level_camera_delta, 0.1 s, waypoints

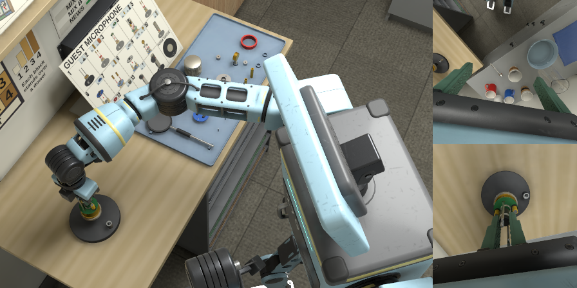R -355 1308 571, 0 100 1, 86 1 -51, 16. L -2 1010 222, 0 100 0, 24 0 -97, 110. Base. Camera 1464, 1 87 49, 100 -1 0

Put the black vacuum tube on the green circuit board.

R502508500499500499484 L500499501 B500500500
